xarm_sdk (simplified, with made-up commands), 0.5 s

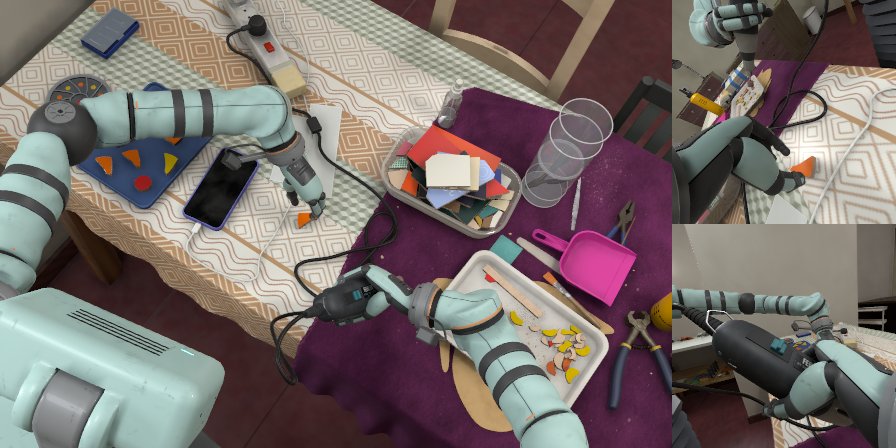R 446 -25 155, -71 48 -51, 47 87 16, 13, tips 8 15 106, 16 45 102, 4 34 92. L 580 142 43, 0 -1 -100, 1 100 -1, 15, tips 13 -20 105, 13 -59 105, 5 -36 63. Base. Camera 126 -202 1155, 38 23 -90, 63 -77 7
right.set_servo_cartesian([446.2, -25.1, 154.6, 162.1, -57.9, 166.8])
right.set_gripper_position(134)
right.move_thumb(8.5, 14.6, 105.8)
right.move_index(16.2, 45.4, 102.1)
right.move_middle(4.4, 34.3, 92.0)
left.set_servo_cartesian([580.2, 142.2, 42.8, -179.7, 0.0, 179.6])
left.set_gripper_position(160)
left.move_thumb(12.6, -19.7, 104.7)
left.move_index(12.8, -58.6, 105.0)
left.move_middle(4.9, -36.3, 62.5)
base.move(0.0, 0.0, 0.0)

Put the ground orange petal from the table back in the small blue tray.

right.set_servo_cartesian([446.4, -25.3, 155.7, 162.3, -57.8, 166.6])
right.set_gripper_position(3)
right.move_thumb(10.8, 30.3, 104.9)
right.move_index(16.8, 30.1, 94.9)
right.move_middle(5.1, 29.4, 87.0)
left.set_servo_cartesian([580.7, 142.5, 20.8, -180.2, -0.1, 179.6])
left.set_gripper_position(164)
left.move_thumb(12.8, -19.2, 104.9)
left.move_index(12.9, -58.7, 105.4)
left.move_middle(5.3, -36.3, 62.3)
base.move(0.0, -0.1, 0.0)
